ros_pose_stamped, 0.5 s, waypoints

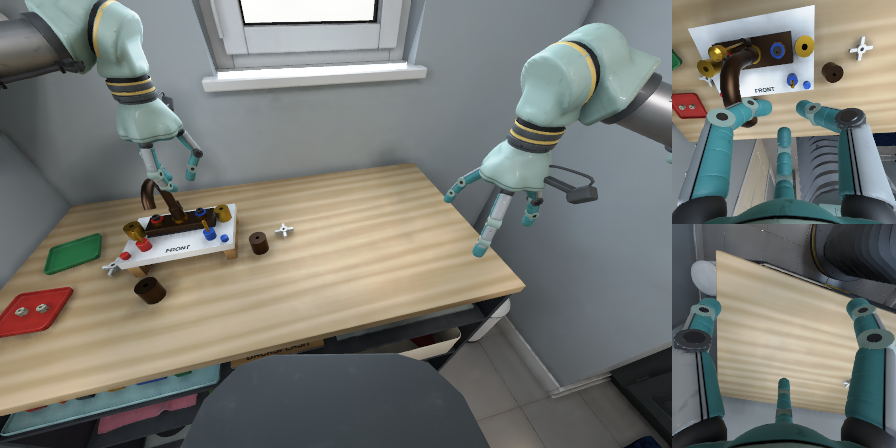R 439 -282 202, 0 0 -100, 0 100 0, 142, tips 0 -82 147, 71 41 147, -71 41 147. L 535 320 235, -2 4 -100, 59 -80 -4, 34, tips 0 25 146, 21 -12 146, -22 -12 146. Base. Camera 108 -1 510, 72 -1 -69, -1 -100 0
right_pose: {position: {x: 0.4389, y: -0.2822, z: 0.2020}, orientation: {x: 0.000, y: -1.000, z: -0.001, w: 0.001}}
right_gripper: {position: 0.1421}
right_thumb: {thumb_x: 0.0000, thumb_y: -0.0818, thumb_z: 0.1467}
right_index: {index_x: 0.0707, index_y: 0.0408, index_z: 0.1467}
right_middle: {middle_x: -0.0707, middle_y: 0.0408, middle_z: 0.1467}
left_pose: {position: {x: 0.5352, y: 0.3195, z: 0.2353}, orientation: {x: -0.950, y: -0.313, z: 0.003, w: 0.020}}
left_gripper: {position: 0.0335}
left_thumb: {thumb_x: 0.0000, thumb_y: 0.0246, thumb_z: 0.1462}
left_index: {index_x: 0.0214, index_y: -0.0122, index_z: 0.1463}
left_middle: {middle_x: -0.0219, middle_y: -0.0122, middle_z: 0.1465}
base: {forward: 0.0000, left: 0.0000, turn_left: 0.000}

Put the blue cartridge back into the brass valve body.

right_pose: {position: {x: 0.4390, y: -0.2820, z: 0.2021}, orientation: {x: 0.000, y: -1.000, z: 0.000, w: 0.001}}
left_pose: {position: {x: 0.5314, y: 0.3053, z: 0.1056}, orientation: {x: -0.983, y: -0.181, z: 0.003, w: 0.017}}
left_gripper: {position: 0.0334}
left_thumb: {thumb_x: 0.0000, thumb_y: 0.0250, thumb_z: 0.1461}
left_index: {index_x: 0.0215, index_y: -0.0123, index_z: 0.1462}
left_middle: {middle_x: -0.0220, middle_y: -0.0123, middle_z: 0.1464}
